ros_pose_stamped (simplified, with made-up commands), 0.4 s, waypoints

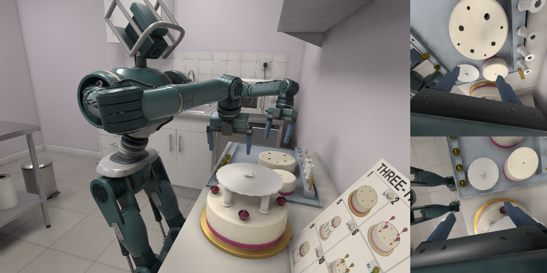R 423 -82 183, -1 29 -96, 99 12 3, 110. L 547 170 165, -9 -30 -95, 88 -47 7, 82. Base. Camera 602 -751 438, -35 89 -30, 92 38 4
right_pose: {position: {x: 0.4228, y: -0.0819, z: 0.1829}, orientation: {x: -0.654, y: -0.742, z: -0.107, w: 0.100}}
right_gripper: {position: 0.1100}
left_pose: {position: {x: 0.5472, y: 0.1698, z: 0.1652}, orientation: {x: 0.849, y: 0.505, z: -0.115, w: 0.108}}
left_gripper: {position: 0.0824}
base: {forward: 0.0000, left: 0.0000, turn_left: 0.000}

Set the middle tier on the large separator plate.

right_pose: {position: {x: 0.4702, y: 0.0132, z: 0.1529}, orientation: {x: -0.670, y: -0.712, z: -0.155, w: 0.139}}
left_pose: {position: {x: 0.5560, y: 0.2274, z: 0.1452}, orientation: {x: 0.794, y: 0.566, z: -0.162, w: 0.151}}
left_gripper: {position: 0.0965}
